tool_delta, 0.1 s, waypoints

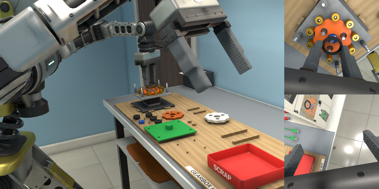R 108 90 403, 40 83 -38, -68 0 -73, 110. L 8 265 1141, 0 100 0, -62 0 -79, 34. Base. Camera 378, -2 27 96, 100 8 0

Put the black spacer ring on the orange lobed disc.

R500500500500500500500 L499500508501500500499 B500500500
